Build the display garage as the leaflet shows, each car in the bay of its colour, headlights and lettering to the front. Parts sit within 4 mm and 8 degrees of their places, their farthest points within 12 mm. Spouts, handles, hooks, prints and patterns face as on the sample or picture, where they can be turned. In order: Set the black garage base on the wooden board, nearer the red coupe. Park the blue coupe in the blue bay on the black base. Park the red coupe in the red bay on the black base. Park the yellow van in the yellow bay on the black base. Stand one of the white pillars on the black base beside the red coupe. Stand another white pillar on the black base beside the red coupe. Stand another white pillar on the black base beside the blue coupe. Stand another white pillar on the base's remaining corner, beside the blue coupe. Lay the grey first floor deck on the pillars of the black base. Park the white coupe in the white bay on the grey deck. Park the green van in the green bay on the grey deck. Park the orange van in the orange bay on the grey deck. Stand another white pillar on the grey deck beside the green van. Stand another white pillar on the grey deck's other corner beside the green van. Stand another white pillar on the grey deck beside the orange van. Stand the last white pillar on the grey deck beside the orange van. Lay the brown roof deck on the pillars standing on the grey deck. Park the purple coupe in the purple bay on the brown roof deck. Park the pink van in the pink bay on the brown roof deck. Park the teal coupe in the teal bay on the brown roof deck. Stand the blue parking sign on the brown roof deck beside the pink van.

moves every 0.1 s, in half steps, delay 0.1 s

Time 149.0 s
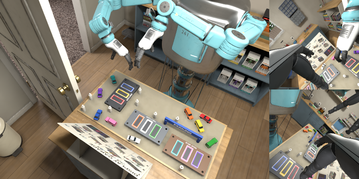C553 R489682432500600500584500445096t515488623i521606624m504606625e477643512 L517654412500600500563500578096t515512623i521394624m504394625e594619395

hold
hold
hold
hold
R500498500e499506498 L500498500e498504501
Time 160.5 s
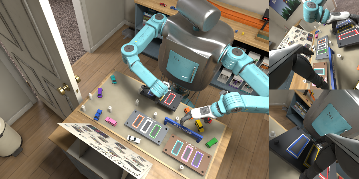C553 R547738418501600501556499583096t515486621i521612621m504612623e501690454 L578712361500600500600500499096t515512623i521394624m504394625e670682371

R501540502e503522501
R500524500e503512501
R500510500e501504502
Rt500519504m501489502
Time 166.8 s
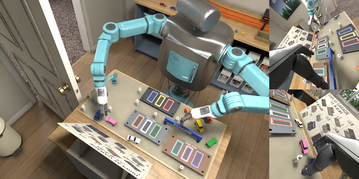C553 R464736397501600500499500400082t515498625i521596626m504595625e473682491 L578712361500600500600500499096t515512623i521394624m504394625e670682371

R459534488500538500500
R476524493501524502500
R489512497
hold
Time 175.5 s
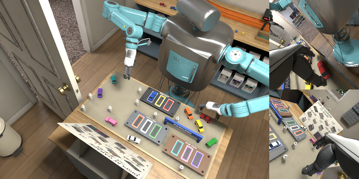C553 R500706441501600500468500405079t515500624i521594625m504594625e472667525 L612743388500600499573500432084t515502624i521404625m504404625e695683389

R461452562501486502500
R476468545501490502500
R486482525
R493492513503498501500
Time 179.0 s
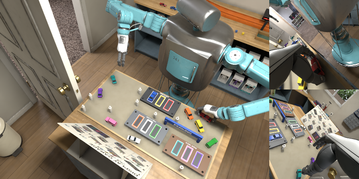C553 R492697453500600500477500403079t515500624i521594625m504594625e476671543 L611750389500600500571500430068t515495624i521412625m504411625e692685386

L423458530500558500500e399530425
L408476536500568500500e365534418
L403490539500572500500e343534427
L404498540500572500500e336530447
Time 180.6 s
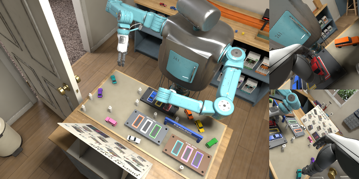C553 R492697453500600500477500403079t515500624i521594625m504594625e476671543 L559747410500600500446500416068t515495624i521412625m504411625e609699372

hold
L502500499500502500500
L503502496
L503504496
L501504497
L502506499
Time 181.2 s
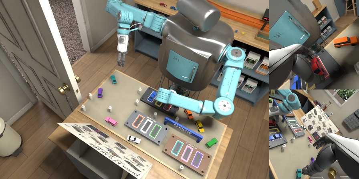C553 R492697453500600500477500403079t515500624i521594625m504594625e476671543 L559747410500600500446500416068t515495624i521412625m504411625e609699372

L500508500
L500508500
L500506500
L500504500
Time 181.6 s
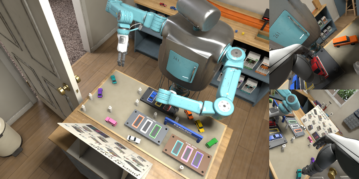C553 R492697453500600500477500403079t515500624i521594625m504594625e476671543 L560749410500600500446500416068t515495624i521412625m504411625e610700372

hold
L500502500
hold
hold
L500498500
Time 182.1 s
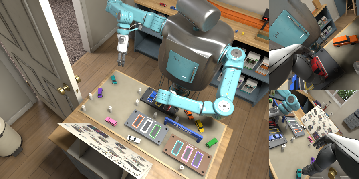C553 R492697453500600500477500403079t515500624i521594625m504594625e476671543 L560749410500600500446500416068t515495624i521412625m504411625e610700372

L500494500
L500490500
L500488500
hold
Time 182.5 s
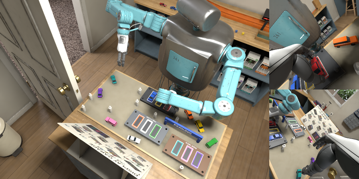C553 R492697453500600500477500403079t515500624i521594625m504594625e476671543 L560748410500600500446500416068t515495624i521412625m504411625e610700372

hold
hold
L500502500
L500504500
L500506500
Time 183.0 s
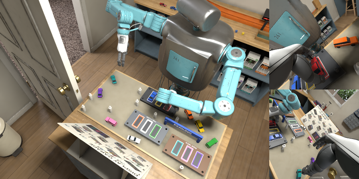C553 R492697453500600500477500403079t515500624i521594625m504594625e476671543 L560747410500600500446500416068t515495624i521412625m504411625e610700372

L500508500
L500508500
L500506500
L500504500
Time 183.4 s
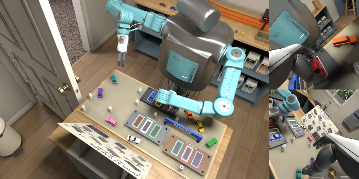C553 R492697453500600500477500403079t515500624i521594625m504594625e476671543 L560749410500600500446500416068t515495624i521412625m504411625e610700372

hold
hold
Lt499491500i500507500
hold
hold
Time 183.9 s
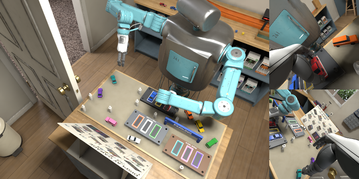C553 R492697453500600500477500403079t515500624i521594625m504594625e476671543 L560749410500600500446500416068t515495624i521412625m504411625e610701372

L499502498501500502500t500495500i500504500m500501500
Lt501500500i499500500m500501500
Lt501501500i500499500m500499500
L500500500t501502500i500498500m500498500
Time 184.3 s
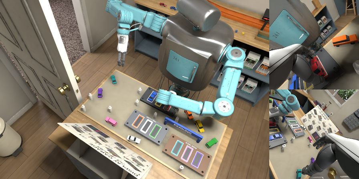C553 R492697453500600500477500403079t515500624i521594625m504594625e476671543 L559749410499600501445500416069t514495624i521412625m504411625e610701372

Lt500502500i500498500m500497500
Lt500503500i500497500m500496500
Lt500504500i500494500m500496500
Li500496500m500498500
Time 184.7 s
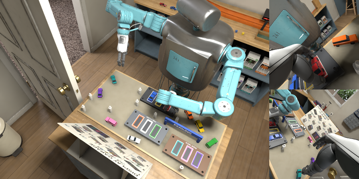C553 R492697453500600500477500403079t515500624i521594625m504594625e476671543 L559749410499600501446500416075t515498624i521410625m504408625e610701372

hold
L500494500
L500488500
L500478500
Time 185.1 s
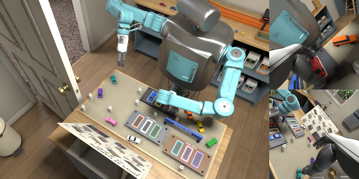C553 R492697453500600500477500403079t515500624i521594625m504594625e476671543 L560749410499600500446500416080t515501624i521406625m504406625e610701372

L500470500
L500474500
L500486500
L500494500499500498500
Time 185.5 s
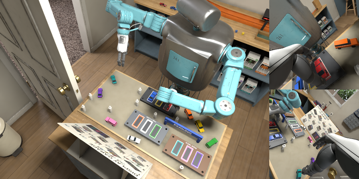C553 R492697453500600500477500403079t515500624i521594625m504594625e476671543 L559743410499600500446500416080t515501624i521406625m504406625e610698371

hold
hold
L511490492500506500500t500497500i500503500m500502500
L525480480500514500500t500491500i500508500m500507500e517478489
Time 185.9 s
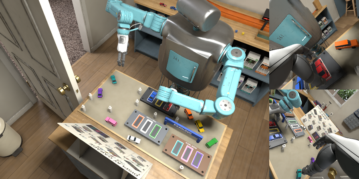C553 R492697453500600500477500403079t515500624i521594625m504594625e476671543 L560743409500600500446500416080t515501624i521406625m504406625e609698371

L546466459500524500500t500486500i500513500m500512500e532448479
L565460443500534500500t500487500i500513500m500512500e546426475
L580468430500542500500t500488500i500513500m500512500e560418477
L589484425500548500500t501500500i500501500m500501500e566418483
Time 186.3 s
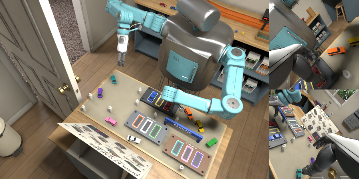C553 R492697453500600500477500403079t515500624i521594625m504594625e476671543 L568737402500600500433500426057t515489624i521418625m504417625e616688367

L592498421500550500500t500496500i500502500m500501500e565424490
L592506421499550498500t500501500i500502500m500502500e566432496
L586520424499546498500t500496500i500505500m500505500e563464498
L576534434499540498500t500496500i500504500
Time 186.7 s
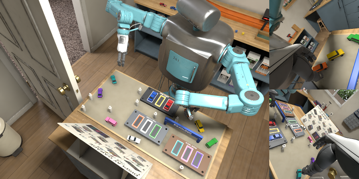C553 R492697453500600500477500403079t515500624i521594625m504594625e476671543 L587735385499600500411499454047t515484624i521423625m504421625e630673365

L556534452499530498500m500504500
L534528470499520498500t500499500m500501500
L515514485t500495500i500504500m500502500
Lt500501500i500499500m500499500
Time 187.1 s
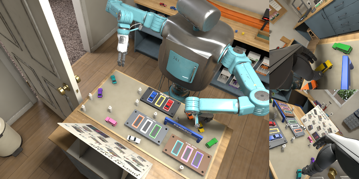C553 R492697453500600500477500403079t515500624i521594625m504594625e476671543 L600741375500600500403500475040t515481624i521427625m504426625e640674364

Lt500496500i500502500m500502500
Lt500501500i500498500m500501500
hold
L500512500t500501500i500499500
L501532502
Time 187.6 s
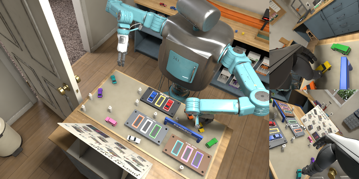C553 R492697453500600500477500403079t515500624i521594625m504594625e476671543 L600742374500600500403500476037t515479624i521427625m504427625e640674364

L501542502
L500542500
L500534500
L500526500e493506499
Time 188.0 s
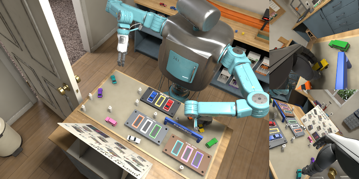C553 R492697453500600500477500403079t515500624i521594625m504594625e476671543 L600749374500600500403500476038t515479624i521427625m504427625e639678364

L500514500
L498506501
hold
L500500500
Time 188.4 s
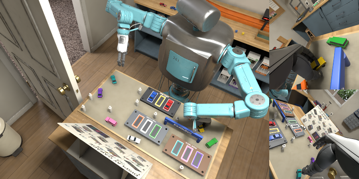C553 R492697453500600500477500403079t515500624i521594625m504594625e476671543 L600753374500600500403500476038t515479624i521427625m504427625e638679364

hold
Lt500497500i500502500m500502500
Lt500492500i500508500m500508500
Lt500499500i500501500m500500501
Lt500495499i500503500m500501500
Lt500497500i500503500m500503500
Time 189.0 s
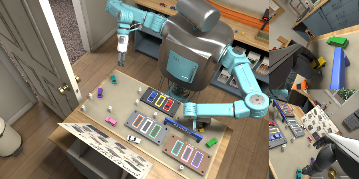C553 R492697453500600500477500403079t515500624i521594625m504594625e476671543 L600753374500600500403500476030t515475624i521431625m504431625e638679364

Lm500505500
Lt500497500i500505500m500505500
Lt500499500i500501500m500500499
Lt500495499i500502499m500500499
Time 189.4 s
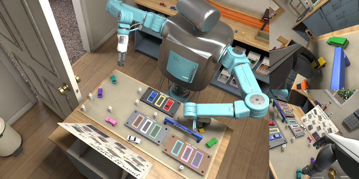C553 R492697453500600500477500403079t515500624i521594625m504594625e476671543 L600753374500600500403500476024t515473624i521435626m504434625e638679364

Lt501492498i500503499m500501499
L500498500i500504499
L500490500i500505499m500503500
L497476504500496500500t500494499
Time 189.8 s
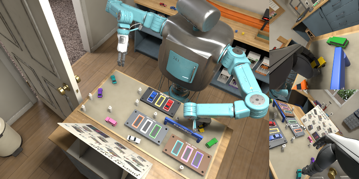C553 R492697453500600500477500403079t515500624i521594625m504594625e476671543 L600753374500600500403500476023t515471624i521434625m504433625e638679364

L488454511500484500500
L476438519500470500500
L463438529500454500500
L453448539500442500500e477478503
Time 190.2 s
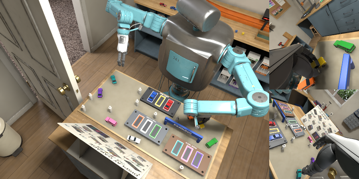C553 R492697453500600500477500403079t515500624i521594625m504594625e476671543 L597743377500600500408500461023t515472624i521435625m504434625e638676364

L446468543500434500500e479484502
L447486544502430499500e485494501
L447498544503430501500e487502500
L445500545501430502500
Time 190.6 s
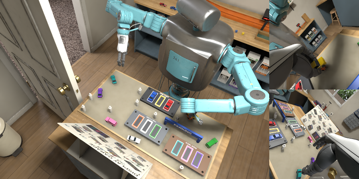C553 R492697453500600500477500403079t515500624i521594625m504594625e476671543 L584737388500600500441500419023t515472624i521435625m504434625e634672365

L445500545500430500500
L445500545500430500500
L445502545501430502500e504498500
L445502545501430502500e507490501
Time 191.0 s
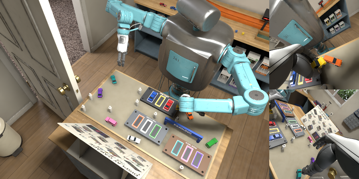C553 R492697453500600500477500403079t515500624i521594625m504594625e476671543 L574737396501600500482500402023t515472624i521435625m504434625e633673365

L447502544501430502500e505486502
L445502545499430503500
L445502545500430500500
L445500545501430502500
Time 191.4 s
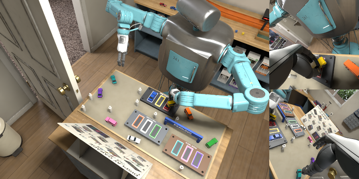C553 R492697453500600500477500403079t515500624i521594625m504594625e476671543 L563737406501600500532500405023t515472624i521435625m504434625e633670365

L447506544499430503500e471450513
L448514544498434501500e449424527
L456528537499444503500e435426535
L467542527499458503500e423432546
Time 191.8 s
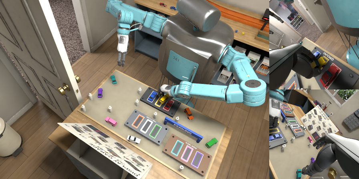C553 R492697453500600500477500403079t515500624i521594625m504594625e476671543 L551739415501600500573499432023t515472624i521435625m504434625e626660368

L480540518501474502500e433452540
L491530509501488502500e454474529
L500516504e480488513
L503506501500498500500e495498503
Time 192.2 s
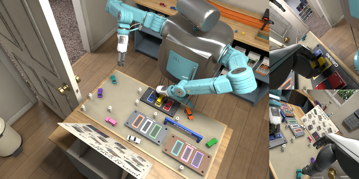C553 R492697453500600500477500403079t515500624i521594625m504594625e476671543 L548746418500600500583500445023t515472624i521435625m504434625e613650376

Le498502501
hold
L500500500
L501502502t501493498
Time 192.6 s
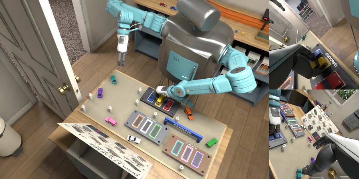C553 R492697453500600500477500403079t515500624i521594625m504594625e476671543 L548746418500600500584500445023t515472624i521435625m504434625e613650376

L500506500e500510496
L499510498e503520489
L499510498e503520489
L499508498498500501500e504516491
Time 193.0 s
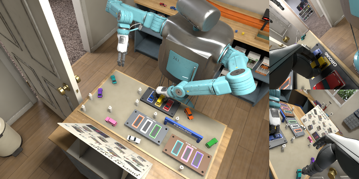C553 R492697453500600500477500403079t515500624i521594625m504594625e476671543 L548748418500600500584500445022t515472624i521435625m504434625e613652375

Re502496504 L498506501e505522488
L498506501e507524487
Le510520488
L502504499
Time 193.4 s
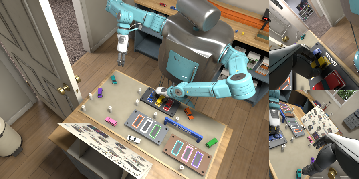C553 R492696453500600500477500403079t515500624i521594625m504594625e476670543 L547749418500600500584500445022t516472624i521435625m504435625e614656373

hold
hold
hold
L502500499e502502499
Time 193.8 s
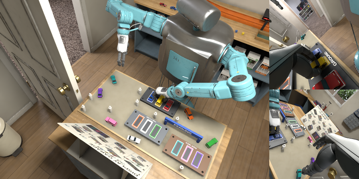C553 R492697453500600500477500403079t515500624i521594625m504594625e476670543 L547749418499600500584500445022t516472624i521435625m504435625e615657372

L502496499e505504497
L500492500e509506495
L500488500e509508495
Le507504496
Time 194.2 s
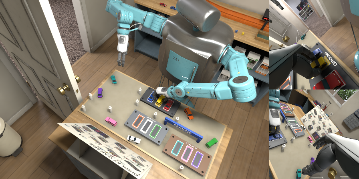C553 R492697453500600500477500403079t515500624i521594625m504594625e476671543 L548748418500600500584500445023t516472624i521435625m504434625e616658372

hold
hold
hold
hold
L500500500e503510496
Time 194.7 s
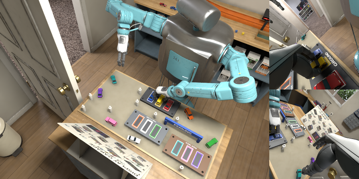C553 R492697453500600500477500403079t515500624i521594625m504594625e476670543 L548747418500600500584500445023t516472624i521435625m504434625e617659371

L500502500502500499500e507518492
L500506500e505520493
L500508500e502520495
L500506500
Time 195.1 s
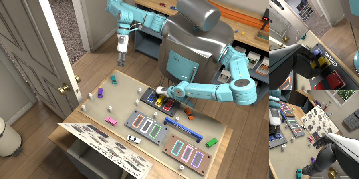C553 R492697453500600500477500403079t515500624i521594625m504594625e476670543 L548748418500600500584500445023t516472624i521435625m504434625e618661370

L500506500
hold
L500504500
hold
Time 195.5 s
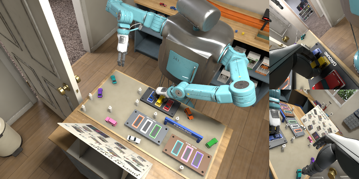C553 R492697453500600500477500403079t515500624i521594625m504594625e476670543 L548749418500600500584500445022t516472624i521435625m504435625e618663369

hold
Lt500495499i500503499m500501500
L502504499498500501500t500498500i500501500
Lt500501500i500499500m500499500
